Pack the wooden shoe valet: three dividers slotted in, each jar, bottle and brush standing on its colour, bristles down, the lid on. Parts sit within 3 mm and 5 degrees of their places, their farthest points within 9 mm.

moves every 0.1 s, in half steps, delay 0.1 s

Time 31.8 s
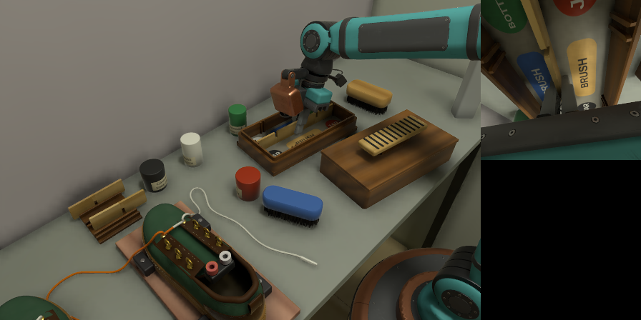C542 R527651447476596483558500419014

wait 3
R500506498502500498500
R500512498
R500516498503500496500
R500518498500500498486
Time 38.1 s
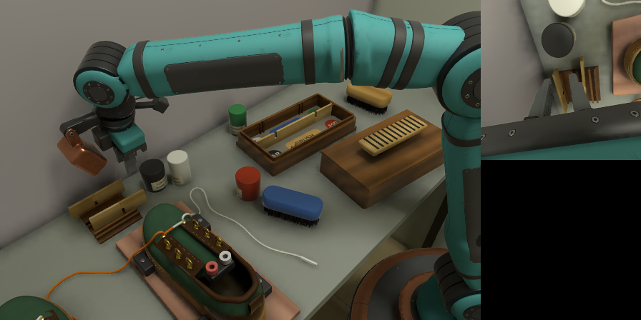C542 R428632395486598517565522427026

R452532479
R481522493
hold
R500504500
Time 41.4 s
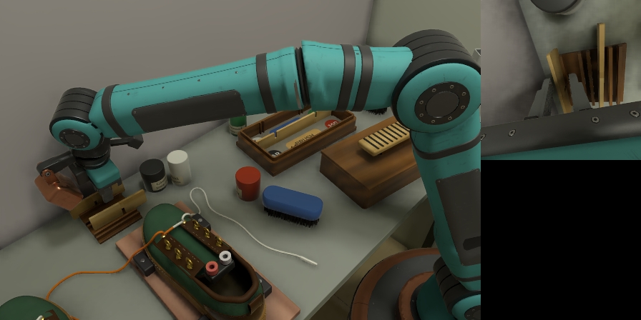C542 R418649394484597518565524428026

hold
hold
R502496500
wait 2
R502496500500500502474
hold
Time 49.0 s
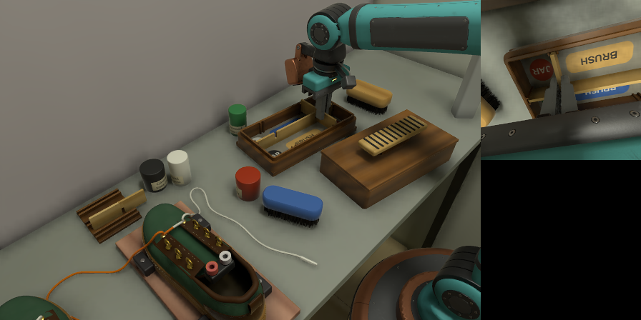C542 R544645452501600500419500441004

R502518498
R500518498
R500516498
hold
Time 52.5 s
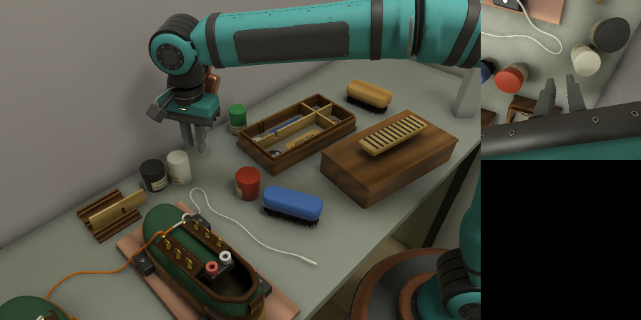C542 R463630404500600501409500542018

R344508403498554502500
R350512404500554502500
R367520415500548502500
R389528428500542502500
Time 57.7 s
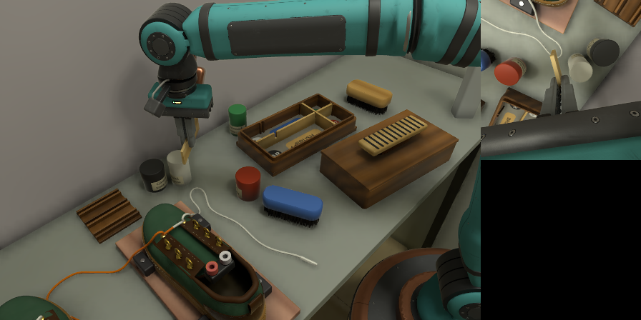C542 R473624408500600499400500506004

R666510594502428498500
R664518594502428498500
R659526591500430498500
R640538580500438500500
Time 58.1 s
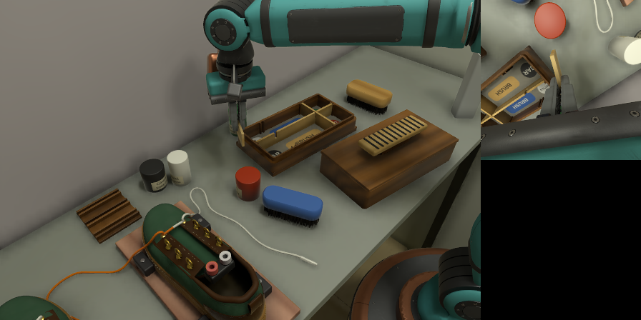C542 R498626422500600500405500468004

R616550567500448500500
R578550545502464500500
R547544525502478498500
R521528511
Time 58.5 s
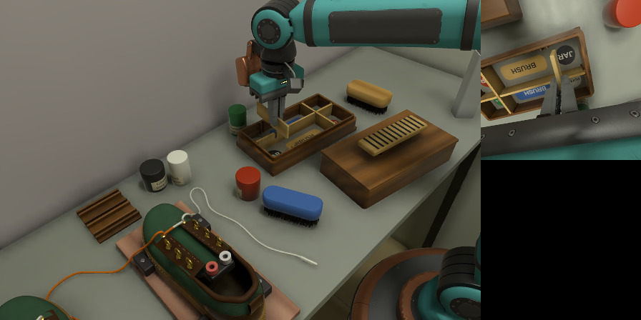C542 R516634432500600500418500443004

hold
R504504501
hold
hold
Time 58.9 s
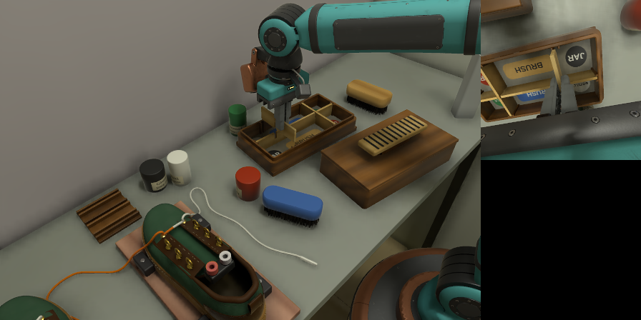C542 R517637433501600500419501441004

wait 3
R500498498
hold
hold
R500504498
R500510498500500502500
R500514498
R500514498
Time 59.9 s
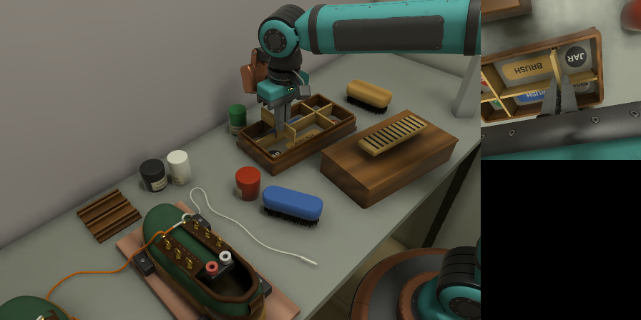C542 R517638433500600500419500441004

R502512498
R502510498
R502508498
hold
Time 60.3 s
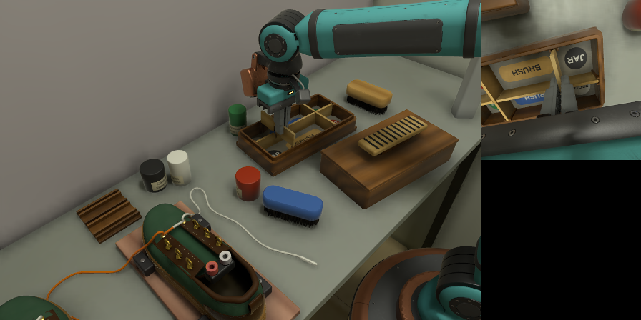C542 R517640433500600500419500441004

hold
hold
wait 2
R502506500498498500500
R502510500
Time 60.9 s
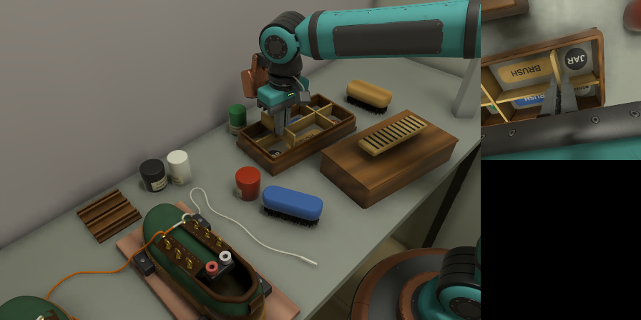C542 R517640432500600500419500441004

R502514500
R502516498
R502516498
R502516498
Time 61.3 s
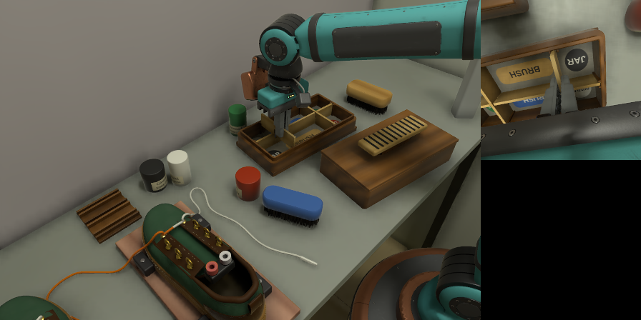C542 R517642432500600500419499441004

R502516500
R502518500
R502518500
R502518500
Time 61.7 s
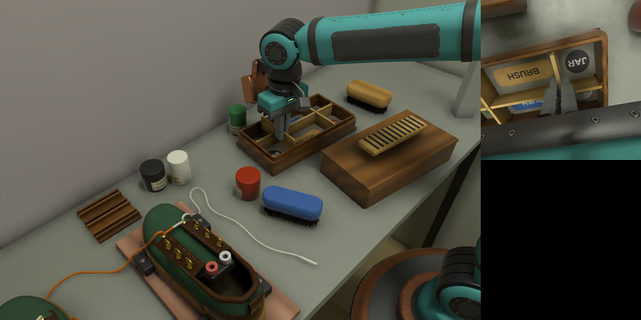C542 R517644433500600499419499441004

R502518498
R502518498
R502518498
R502518500
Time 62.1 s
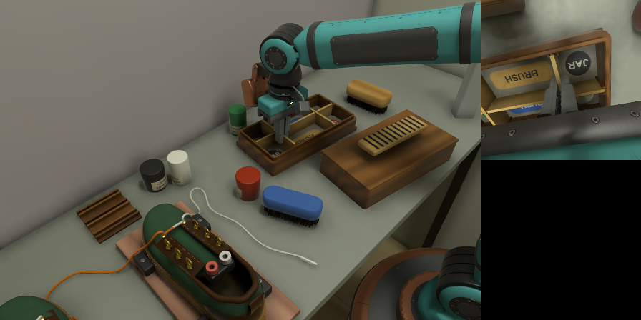C542 R517647432500600500419499441004

R502516500
R502514500
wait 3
R502504500
R502502500500500498510
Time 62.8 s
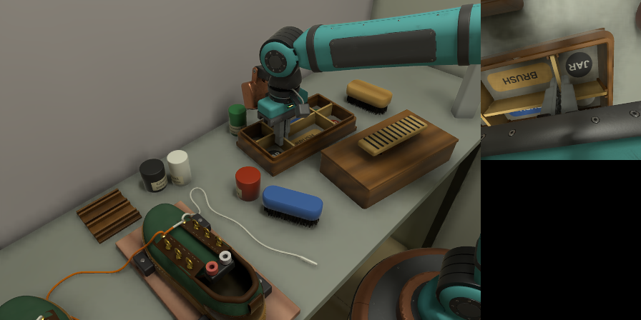C542 R517648432500600499419499441004

R502500500
hold
hold
R502496498
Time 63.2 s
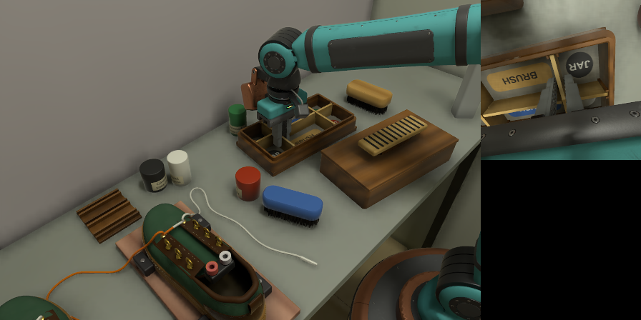C542 R517648433501600499419500441014

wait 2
R500486498
R500472498
R496444497502494502500
R488420496503486505500
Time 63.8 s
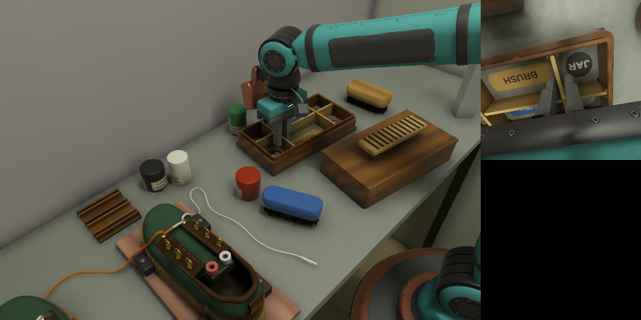C542 R517646432501600499419500441014

R463400489509464511500
R430394478514444518540
R390412466516422527540
R359438454518410531540
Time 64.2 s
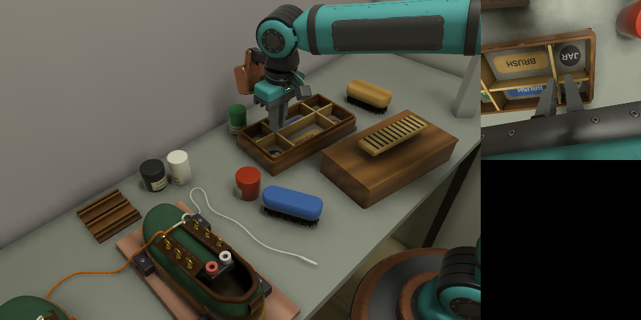C542 R510632431495600504432499427014

R338464447515402536540
R329480439513398538540
R325490437506398541537
R326498433502400543500
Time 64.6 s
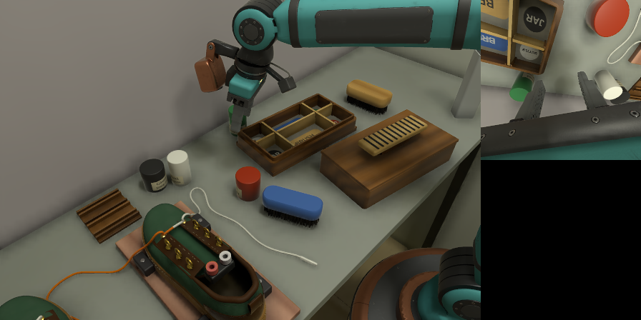C542 R483626422472596503484498401078

R328504433498404542500
R336510434496410540500
R355516441494424531500
R380522451492442525500
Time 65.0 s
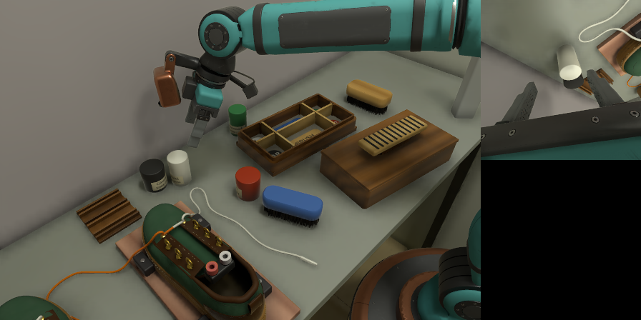C542 R460627414458590487528499404078

R418528464494464515500
R452526479497480510500
R479520489
hold
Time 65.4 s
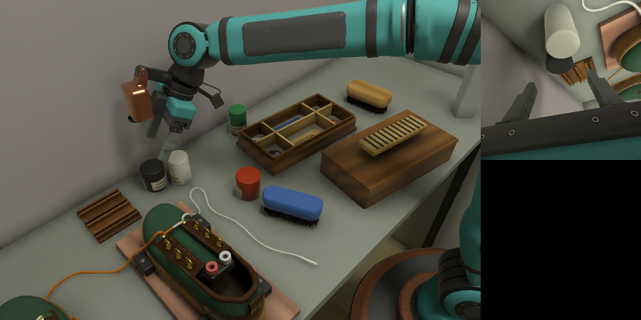C542 R446631409455586476547500412078

hold
hold
hold
hold
hold
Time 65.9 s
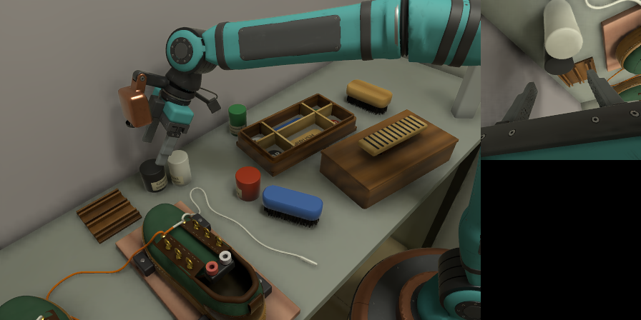C542 R446632409454585475548500412078

hold
R504496503
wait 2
R500506498
R497518495498500502500
R493536493
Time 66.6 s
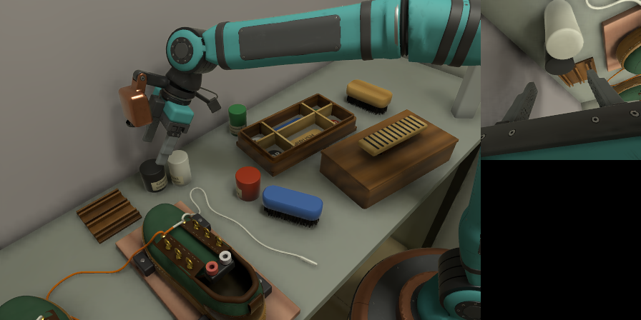C542 R445633408454585475548500412078

R489548492
R487552492
R487548492
R491538493
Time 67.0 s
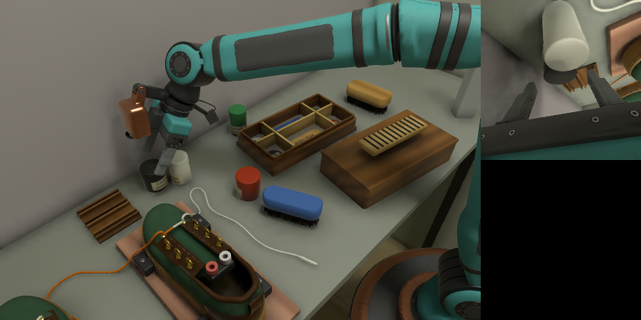C542 R443641407454585474548499412078

R495524495
hold
hold
R502500500
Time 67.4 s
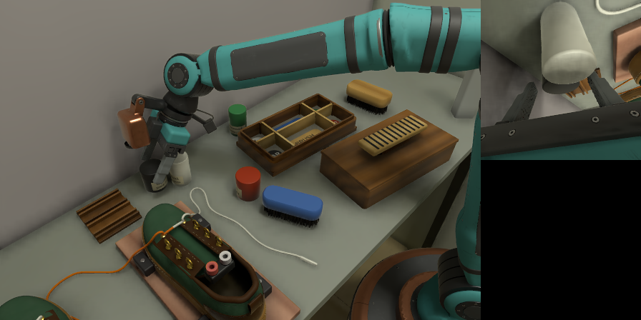C542 R442644407454585474548499412078

R502498500500500500470
hold
hold
hold
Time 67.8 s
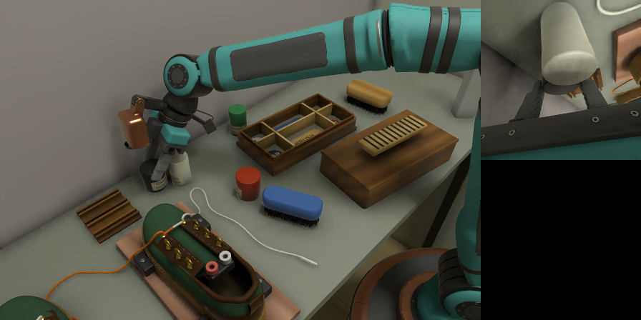C542 R442644407454585474548499412053

hold
R502496500500500500495
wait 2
R504486501
R504470499
R504438499
R504408499
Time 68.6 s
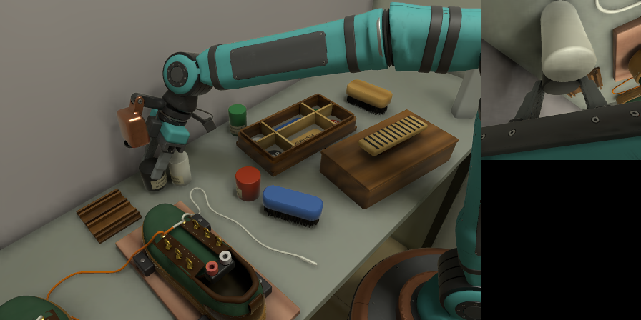C542 R442641407454585474548499412053

R504372501
R512352504500504502500
R542360514500520502500
R581386526500540502500
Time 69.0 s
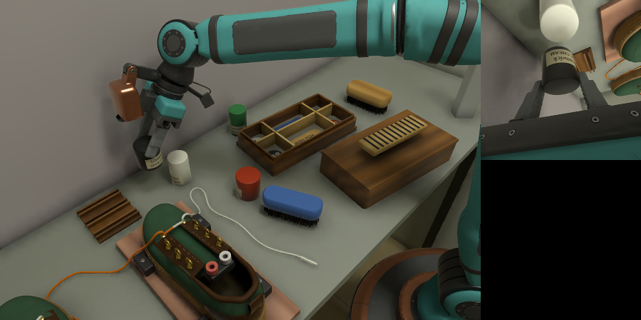C542 R443622407453585475546499411053

R624424538500558500500
R653454546500570500500
R669478550500576500500
R676494553502576500500
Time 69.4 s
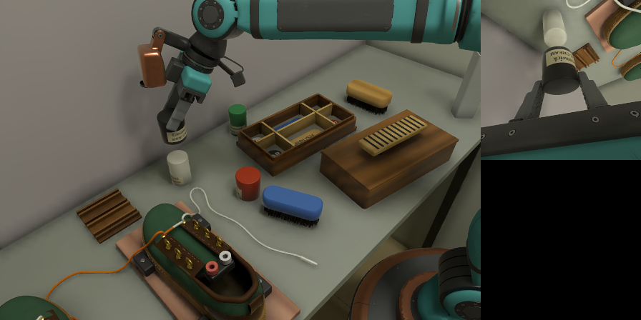C542 R463612413448585491515499401053

R678504553502572500500
R679516551502568498500
R673532551500562498500
R663552545500556498500
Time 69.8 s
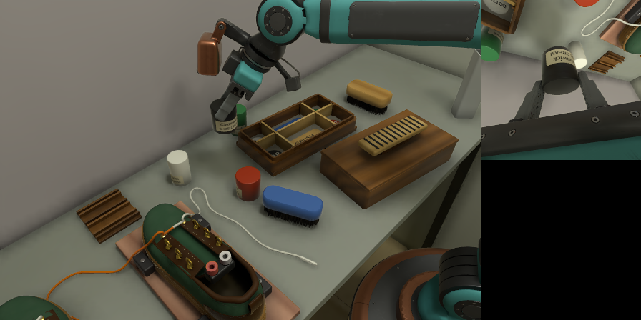C542 R490614420448585511478499402053

R638566538500544500500
R609574530502532500500
R572568518502520498500
R541554510
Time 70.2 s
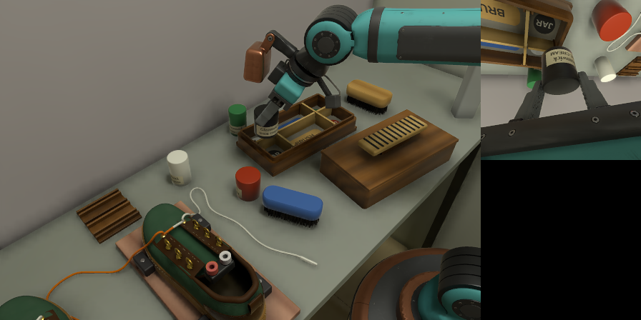C542 R509624425451584522459499409053

R520532505
R508516501500502500500
hold
hold
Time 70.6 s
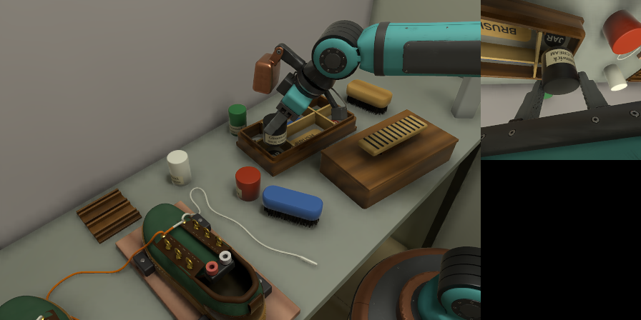C542 R511629426452585523457500410053

R502498498
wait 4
R500496498
hold
hold
R502506498
R502516498
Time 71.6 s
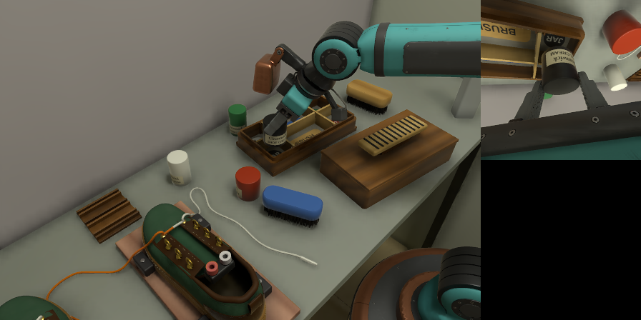C542 R511629426452585523457500410053

R502530498
R502536498
R502542498
R502542498
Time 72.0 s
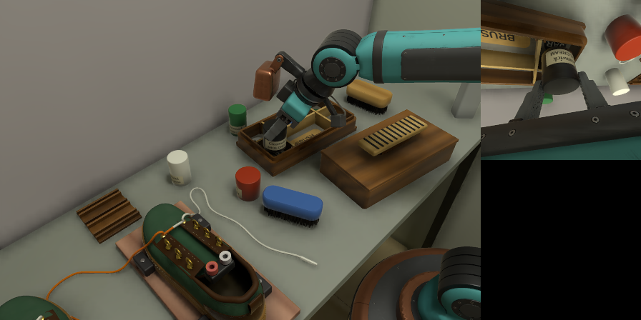C542 R511635426452585523457500410053

R502536498
R500526498
R502516498
R502512498
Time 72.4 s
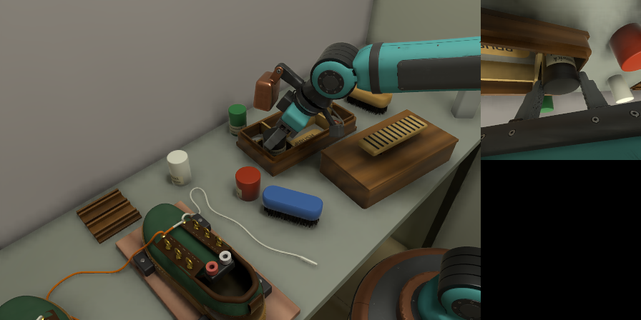C542 R511640426452585523457500410053

hold
hold
hold
R500500500500500500510
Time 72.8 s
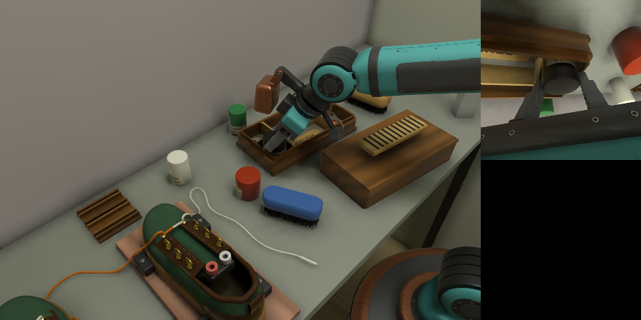C542 R511641425452585523457500410053

hold
hold
R502498498
hold
hold
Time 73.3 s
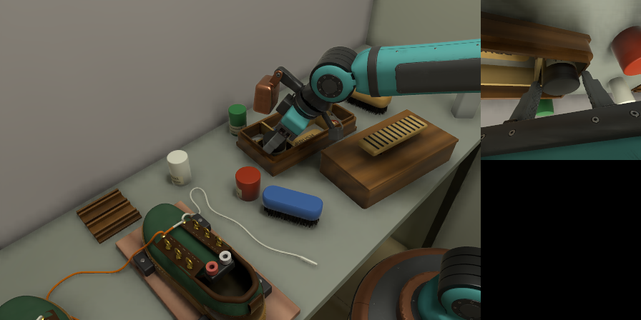C542 R511641426452585523457500410063

hold
R502486500
R500472498
R499444492500500498500
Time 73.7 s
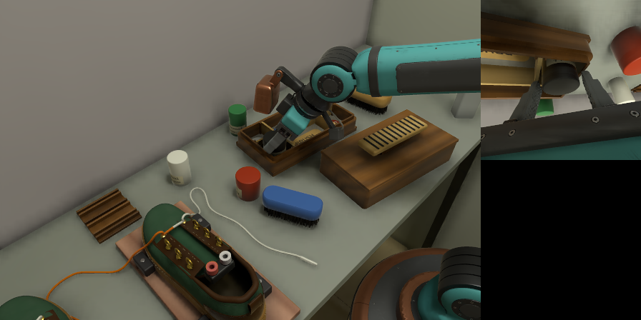C542 R511639426452585523457500410063

R501426476499498494500
R509426439495496489500
R512442401492494483515
R482466382491494480500
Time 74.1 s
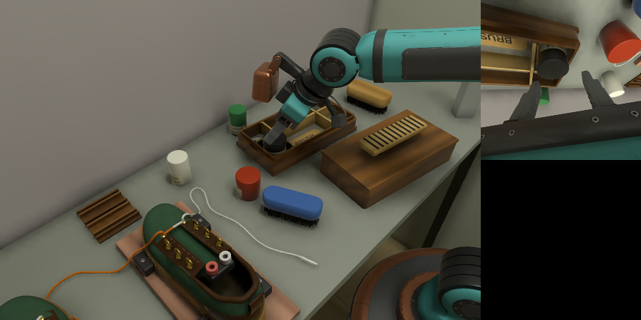C542 R512629419456587521458500409068

R444486383491492479500
R419504398493494481500
R422518412494494485500
R444524438
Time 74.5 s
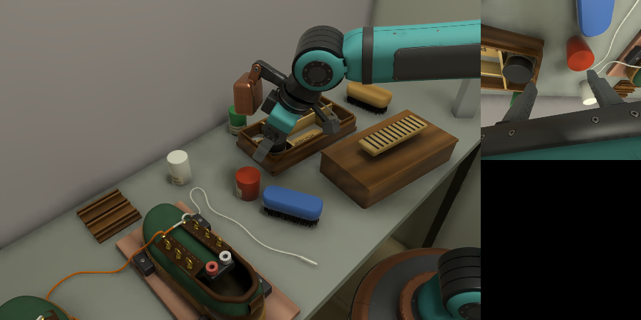C542 R502628403464592516461501408078

R467526461497498495500
hold
R495512493
hold
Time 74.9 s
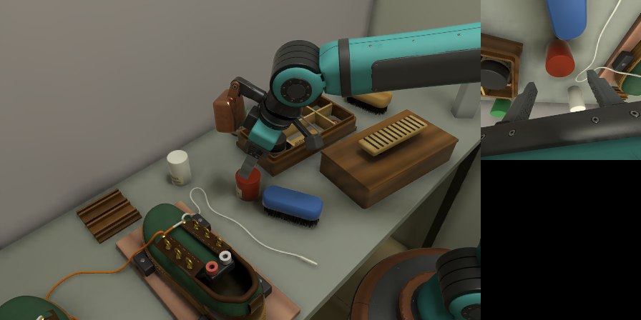C542 R498632398466593514462500408078

hold
R502498500
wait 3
R500508500
R500520502
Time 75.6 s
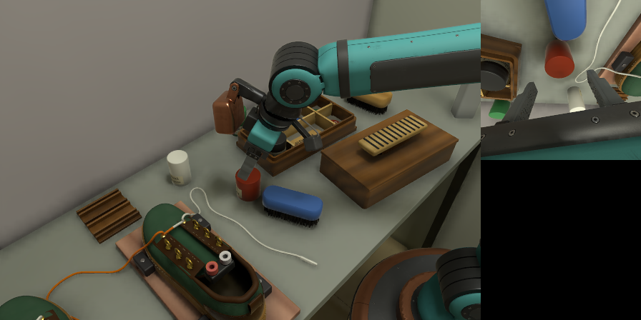C542 R498632398466593514462500408078

R496538501
R493550503500498500500
R492554503
R492550503
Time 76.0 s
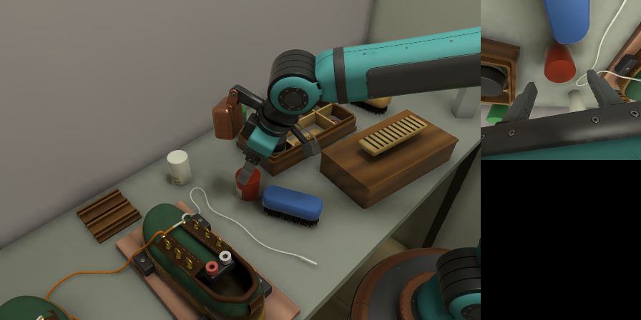C542 R497638398466593514462500407078

R493538503
R498526502
R500514502
hold
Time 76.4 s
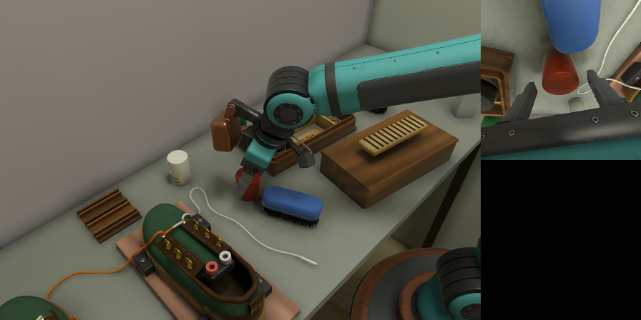C542 R496645399466593514463500407078

hold
R502498498500500500471
hold
hold
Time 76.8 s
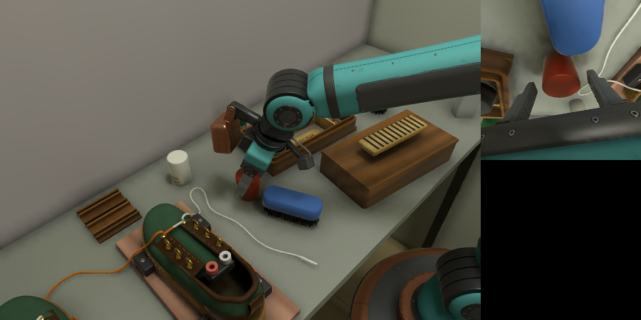C542 R496645399466593514462500407053

hold
hold
R502498500500500502494
hold
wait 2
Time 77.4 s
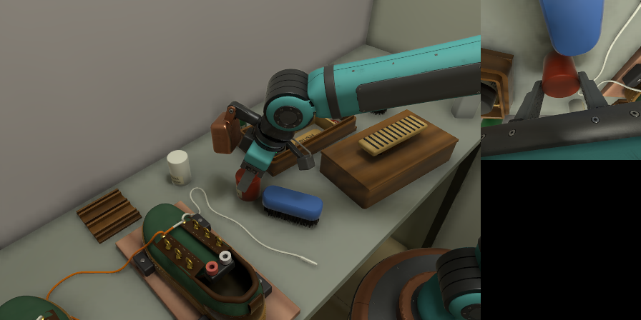C542 R496645399466593514462500407053

R502484500
R502466500
R505432505500502500500
R512400512500504500500
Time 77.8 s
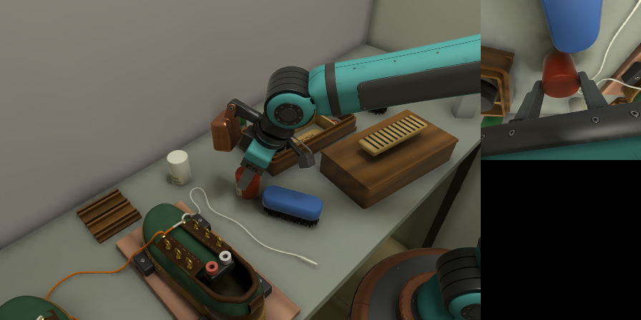C542 R496641399466593514462500407053

R530374529500508500500
R551364552500510500500
R583386582500514500500
R608418608502518500500
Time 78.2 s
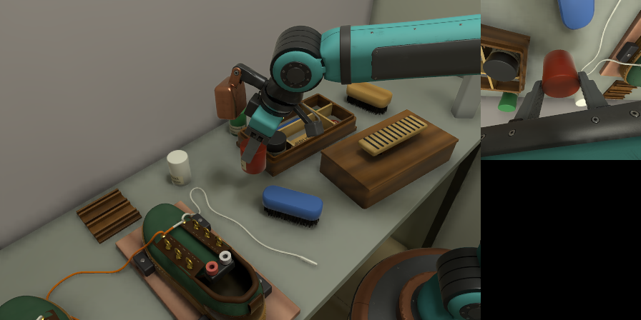C542 R502623405466593515458499409053

R626454627502520500500
R635474634502520500500
R636490636502520498500
R634498636502520498500
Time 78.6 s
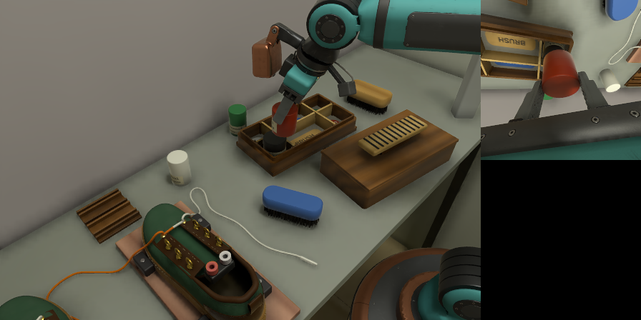C542 R524617427468593518448499414053

R633506634502520498500
R631512632502518498500
R622518622502516498500
R608526608502514498500
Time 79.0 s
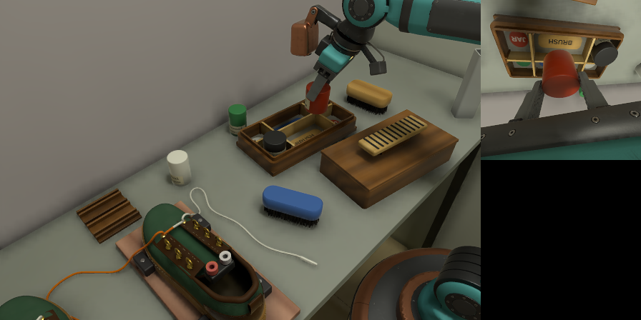C542 R541618444470593521441499419053

R580532580
R552534550
R527528524500504500500
R511516508500502500500
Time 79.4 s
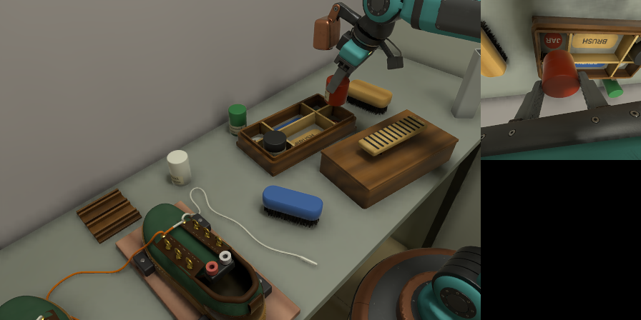C542 R552623454471593523438500422053

hold
hold
R502508500
R502520500
R502534500502500500500
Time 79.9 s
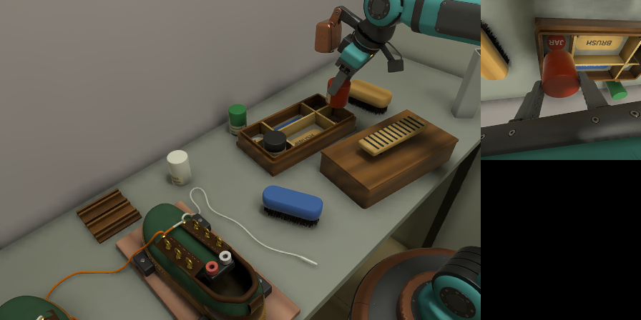C542 R552625455471593523438500422053

R502542498
R502546498
R502548498
R502550498
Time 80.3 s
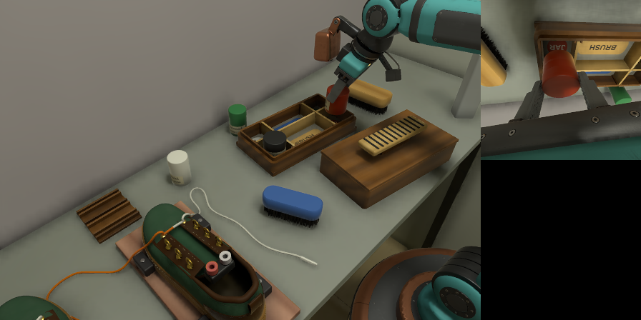C542 R552632455471593524438501422053

R502548498
R502540498
R502530498
R500520498
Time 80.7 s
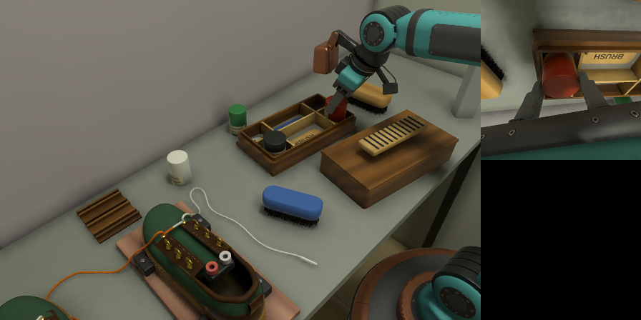C542 R552639455471593524438501422053

R500514498
hold
hold
R502500498
